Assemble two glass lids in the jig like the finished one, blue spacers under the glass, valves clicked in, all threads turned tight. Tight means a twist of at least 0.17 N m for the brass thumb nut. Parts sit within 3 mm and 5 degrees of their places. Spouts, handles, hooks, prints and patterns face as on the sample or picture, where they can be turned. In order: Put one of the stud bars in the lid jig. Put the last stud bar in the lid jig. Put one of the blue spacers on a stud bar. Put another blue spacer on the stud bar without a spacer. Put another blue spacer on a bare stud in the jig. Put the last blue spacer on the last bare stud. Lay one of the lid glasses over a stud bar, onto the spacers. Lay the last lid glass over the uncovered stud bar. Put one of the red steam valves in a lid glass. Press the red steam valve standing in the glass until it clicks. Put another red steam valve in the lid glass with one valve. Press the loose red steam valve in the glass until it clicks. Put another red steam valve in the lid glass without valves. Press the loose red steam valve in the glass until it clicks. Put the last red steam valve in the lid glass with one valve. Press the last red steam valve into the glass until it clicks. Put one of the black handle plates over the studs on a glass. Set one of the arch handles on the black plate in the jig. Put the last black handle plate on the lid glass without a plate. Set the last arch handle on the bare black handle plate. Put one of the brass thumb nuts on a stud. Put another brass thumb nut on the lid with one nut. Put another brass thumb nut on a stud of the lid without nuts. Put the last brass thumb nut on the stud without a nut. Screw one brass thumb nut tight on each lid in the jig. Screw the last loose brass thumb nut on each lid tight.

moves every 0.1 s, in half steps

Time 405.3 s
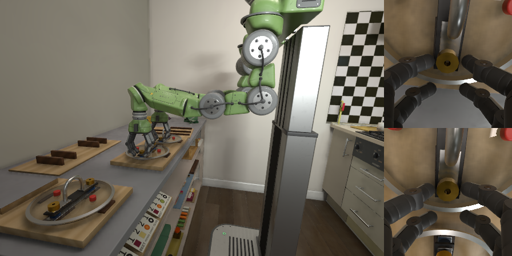C513 R458576499500600500599500490027t518478646i518522646m482522647r482479646e534519509 L447576440500600500599500490029t519522646i518477646m482479646r482522647e523521426

R508500499500458500500t500505500i500496500m500495500r500504500 L509498501500458500500t500496500i500504500m500504500r500495500
R504500501500484500500i500496500m500495500r500504500 Lt500496500
Rt500500501i500495500m500495500r500504500 Lt500496500i500504500m500504500r500495500
Rt500499500i500501500m500495500r500504500 Lt500496500i500504500m500504500r500495500
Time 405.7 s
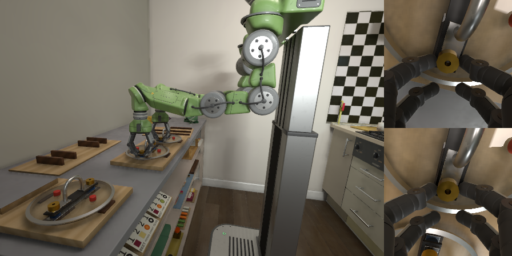C513 R458576499500600501600500509022t518481647i518519647m482516647r482483646e535520509 L448576440500600500600500508022t519518647i518480646m482483646r482516647e523520426

Rm500495500r500504500 Lt500501500i500499500r500495500
R502498499i500501500m500495500r500504500 Lm500504501r500495500
Rm500495500r500504500 Lm500504501r500495500
Rm500495500r500504500 Lm500504500r500495500
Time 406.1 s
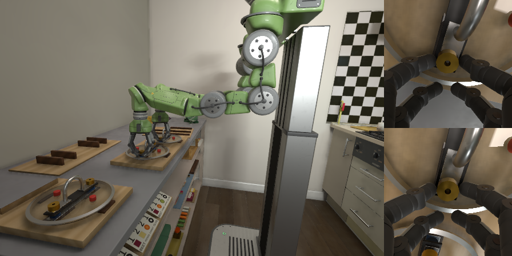C513 R458576499500600501600500509024t518480647i518520647m482510647r482488646e535520509 L448576440500600500600500508024t519519647i518479646m482487647r482511647e523520426

Rm500494500r500505500 Lm500506500r500495500
Rm500494500r500505500 Lm500506500r500495500
Rr500505500 Lm500505500r500495500
Rr500505500 Lt500499500i500501500m500502499r500498499
Rt500508498i500489497m500489495r500510496 Lt500486495i500520493m500519490r500481490
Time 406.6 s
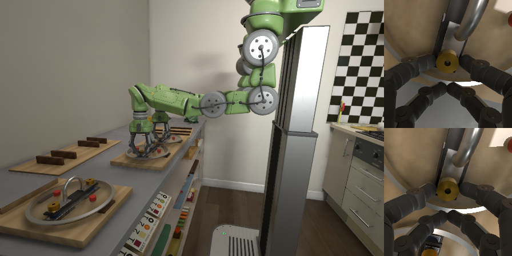C513 R458576499500600500600500509024t518480647i518520647m482506648r482492647e535520509 L448576440500600500600500508024t519519646i518479646m482492647r482506647e523520426

Rt500521491i500471486m500472482r500527483 Lt500498500i500502500m500504499r500498499
Rt500503499i500496499m500494497r500505498 Lt500496499i500506498m500508497r500493497
Rt500514494i500478491m500477487r500522488 Lt500484493i500524490m500525486r500476486
Rt500526486i500463479m500463473r500537474 Lt500471484i500540476m500539470r500461470
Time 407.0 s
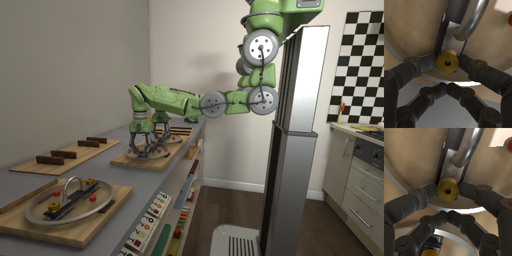C513 R458576499500600500600500509019t518483646i518518646m482504647r482493646e535520509 L448576440500600500600500508019t519517646i518482646m482494646r482505646e523520426

R503498501500504500500t500533481i500455470m500456463r500544464 L502498499500502500500t500468481i500544471m500543465r500457464
R500498500499516503500t500530483i500459474m500459467r500541468 L500498500500516500500
R497498499499530503500t500530483i500458473m500458466r500542467 L498496501500530500500r500458465
R497496497500536500500t500531482i500457471m500457463r500543465 L498496501500536500500
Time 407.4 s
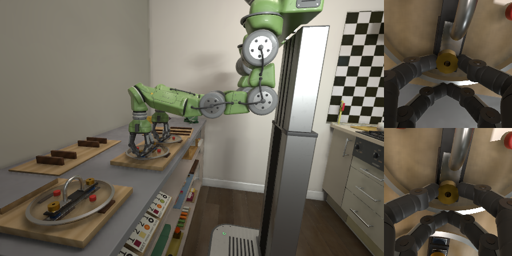C513 R458576500499600500600501498015t519485645i518516646m482504646r482495646e535520509 L447577440500600499600500498016t519515645i518483646m482495646r482504645e523521426

R496496495500536500500t500530483 L498496501500536500500t499470483
R498496494500524500500 L498496501501524502500
hold
hold
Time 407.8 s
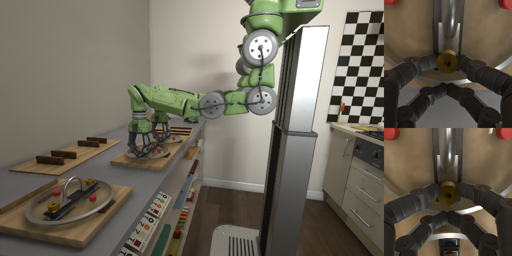C513 R457576500500600501598500481014t519485645i518516646m482504646r482495646e534518509 L446577440499600499598500481016t519515645i518483646m482495646r482504645e523521426

R496496495499528503500 L499496503502528499500
R492496496499552503500 L495498504502552499500
R494496496498540501500 L497498503500540500500
L501496502500516500500
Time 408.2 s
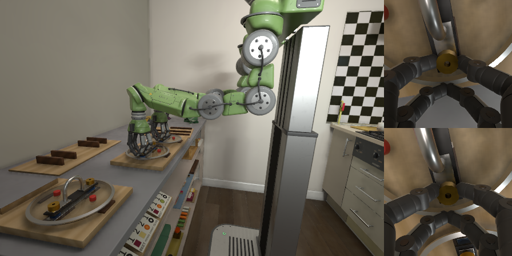C513 R457576500500600501591500459014t519485645i518516646m482504646r482495646e533517509 L445577441500600499591500458016t519515645i518483646m482495646r482504645e521522426

hold
R499496492501502502500
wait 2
R499496492498502501500 Lt500477488i500535480m500534476r500466476
Lt500492497i500513496m500513494r500487494
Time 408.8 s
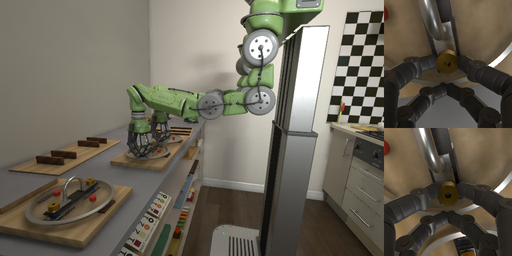C513 R457576500500600501591500458014t519485645i518516646m482504646r482495646e533517509 L445577441500600499591500458017t519515645i518482646m482494646r482504646e521522426

Lt500501500i500500501m500500501r500501500
Lt500501500i500499500m500499500
Lt500501499i500499499m500499499r500501499
Lt500501499i500499499m500498499r500501499
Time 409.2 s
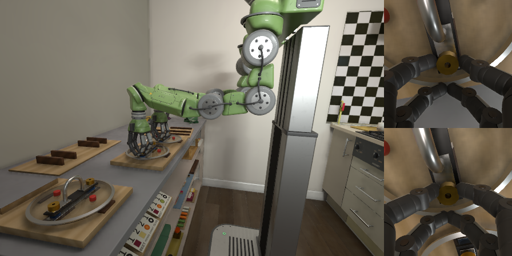C513 R457576500500600501591500458014t519485645i518516646m482504646r482495646e533517509 L446576441500600500591500458022t519518645i518480646m482492646r482506646e521522426

Lt500505500i500495500m500494500r500506500
Lt500507501i500493500m500487500r500513500
Li500495500r500514500
Lt500502501i500499500m500491500r500511501
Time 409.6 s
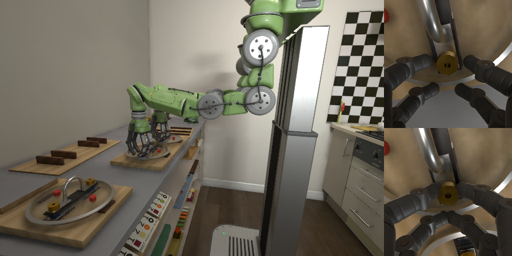C513 R457576500500600501591500458014t519485645i518516646m482504646r482495646e533517509 L446576441500600500590500457034t519524646i518474646m482481646r482518646e521522426

L501500497500496500500t500498501i500502501
L507500496500472500500i500504500
L511498494500444500500i500503500
L513498494500430500500
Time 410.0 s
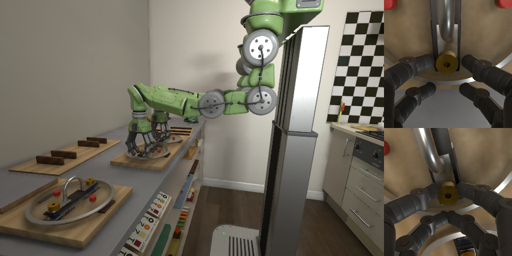C513 R457576500500600501591500458014t519485645i518516646m482504646r482495646e533517509 L447576441500600499599500483029t519522647i518477646m482478646r482522647e522521426

L513500496500434500500t500497500i500502500m500502500r500497500
L508500497500458500500t500494500i500505500m500504500r500495500
L504500499m500504500r500494500
Lt500494500i500505500m500504500r500494500
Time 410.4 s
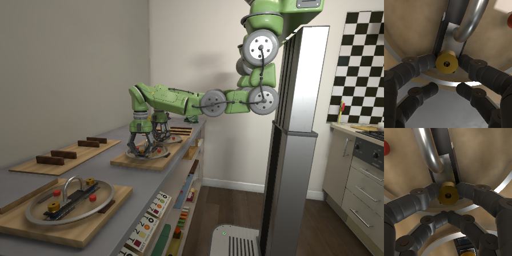C513 R457576500500600501591500458014t519485645i518516646m482504646r482495646e533517509 L448576441500600499600500509021t519517647i518480647m482482646r482517647e523519426

Lt500499500i500499500m500504500r500494500
Lm500504501r500494500
Lm500504500r500494499
Lm500505500r500494500
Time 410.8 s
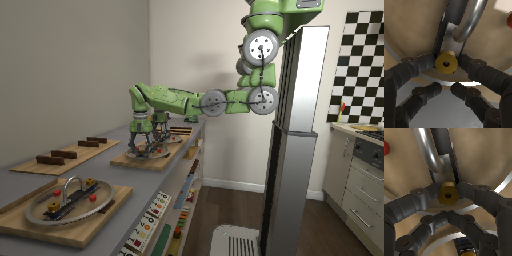C513 R457576500500600501591500458014t519485645i518516646m482504646r482495646e533517509 L448576441500600499600500508022t519517647i518479647m482485647r482511647e523519426

Lm500506500r500495500
Lm500505500r500495500
Lm500505500r500496500
Lm500506500
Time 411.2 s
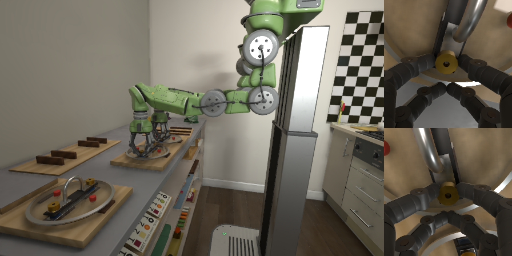C513 R457576500500600501591500458014t519485645i518516646m482504646r482495646e533517509 L448576441500600499600500508023t519517647i518479647m482491647r482506647e523519426

Lt500491497i500511497m500510496r500490496
Lt500479490i500529487m500527484r500473483
Lt500468482i500543475m500539469r500460468
Lt500467480i500545471m500541466r500458464
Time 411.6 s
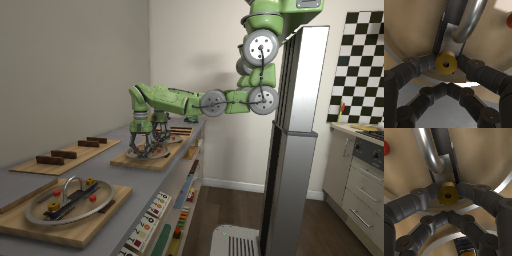C513 R456576500500600501591500458014t519485645i518516645m482504646r482495646e533517509 L448577441500600499600500508017t519514646i518481646m482495646r482504646e523520426

L501498497501502502500t500467480i500545471m500541466
L499498498501514502500
L497496499500528500500
L496496501502536499500
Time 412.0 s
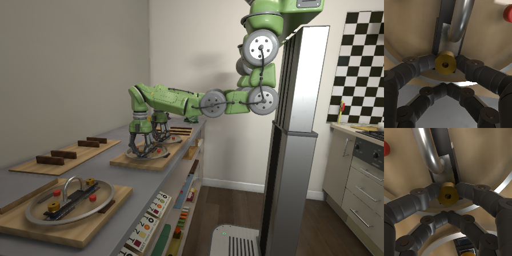C513 R456576500500600501591500458014t518485645i518515645m482504646r482495646e533517509 L447577440500600499600500498016t519513646i518481646m482495646r482504646e523520426

L496498501502536499500
L498498501500524500500
hold
hold
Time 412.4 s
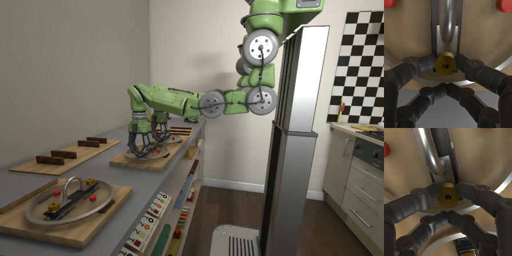C513 R456576500500600501591500458013t518486645i518515645m482504646r482495646e533517509 L446577440500600499598500481015t519513646i518481646m482495646r482504646e522521426

Lt499476487i500536480m500533477r500466476
Lt500491497i500514496m500513494r500487494
Lt500501500i500500501m500499500r500501500
Lt500501500i500499500
Lt500501499i500499499m500499499r500501499
Lt500502499i500499499m500499499r500501499
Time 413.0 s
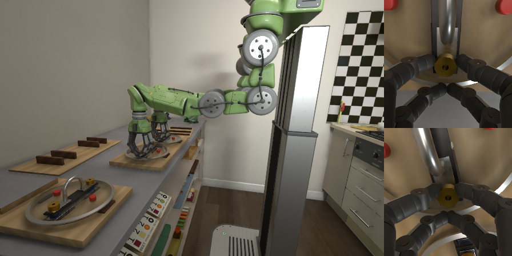C513 R456576500500600501591500458012t518486645i518514645m482504646r482495646e533517509 L447576440500600499598500481021t519515646i518479647m482492646r482506646e522520426

Lt500506500i500495500m500494500r500506500
Lt500508501i500492500m500487501r500514501
Lt499505501i500494500r500514501
L502498499t499501500i500498500
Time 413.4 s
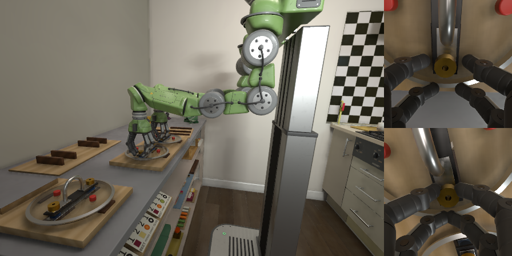C513 R456576500500600501591500458012t518486645i518514645m482504646r482495646e533517509 L447576441500600499598500481034t519522647i518472646m482481647r482518647e522520426

L504498499500498500500i500502500m500496500r500505500
L503498497500484500500i500504500
L505498496500470500500i500505500
L504498494500464500500
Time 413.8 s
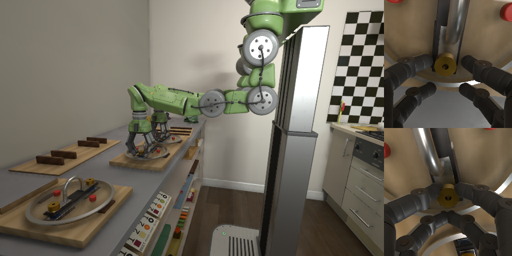C513 R456576500500600501591500458012t518486645i518514645m482504646r482495646e533517509 L447576440500600499600500495029t518522646i518476646m482478647r482522647e523520426

L504500494500466500500t500498500i500502500m500503500r500497500
L505500496500478500500t500496500i500505500m500505500r500495500
Lr500495500
Lt500496500i500505500m500505500r500495500
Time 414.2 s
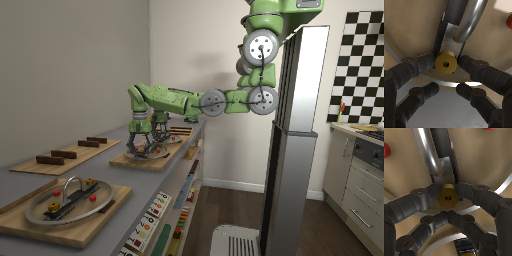C513 R456576500500600501591500458012t518486645i518514645m482504646r482495646e533517509 L447576440500600499600500508023t518518646i518479647m482483647r482517647e523519425

Lt500496501i500499500m500505500r500495500
Li500499500m500505500r500495500
Lt500501500m500505500r500495500
Lm500505500r500495500
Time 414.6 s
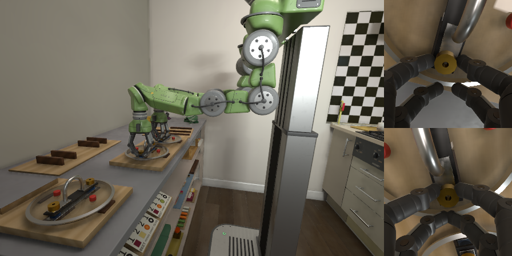C513 R456576500500600501591500458012t518486645i518514645m482504646r482495646e533517509 L447576440500600499600500508023t518517647i518478647m482488647r482512647e523519425

Lm500505500r500495500
Lm500505500r500495500
Lm500505500r500495500
Lt500493498i500511497m500509496r500491496
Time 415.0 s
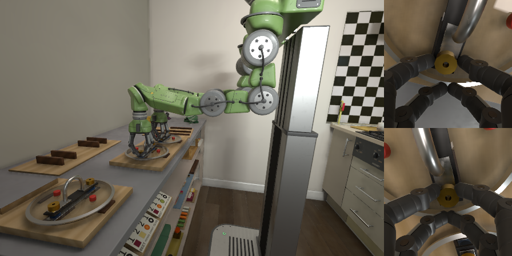C513 R456576500500600501591500458012t518486645i518514645m482504646r482495646e533517509 L447576440500600499600500508023t518518646i518478647m482493647r482507647e523519425

Lt500480491i500530487m500526484r500474484
Lt500499500i500502499m500503499r500497499
Lt500488495i500520492m500520490r500480490
Lt500476487i500536480m500535476r500465476
L501498497501502502500t500468481i500545470m500543464r500457464
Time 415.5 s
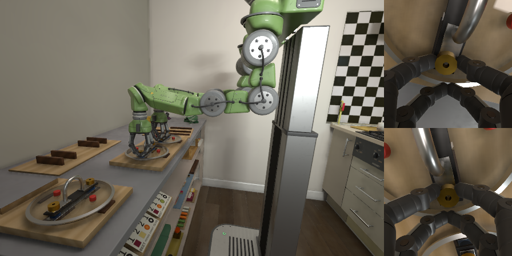C513 R456576500500600501591500458012t518486645i518514645m482504646r482495646e533517509 L447577440500600499600500508017t518514646i518481646m482495646r482505646e523519425

L499498498501514502500i500544471
L497496499500528500500r500457465
L496496499500536500500m500542465
L496496499500536500500t500473484i500542475m500540469r500460469
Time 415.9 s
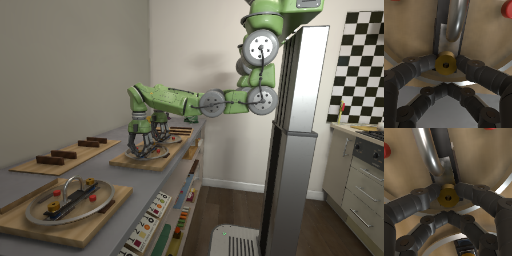C513 R456576500500600501591500458012t518486645i518514645m482504646r482495646e533517509 L447577440500600499600500491016t519513645i518482646m482495646r482504646e523520425

L497496499502522499500t500478488i500535481m500534476r500466476
L500496500502508499500t500475486i500539478m500538472r500462472
Lt499472483i500542473m500541467r500459467
Lt499470482i500544471m500542465r500457465
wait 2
L504496499r500458465
hold
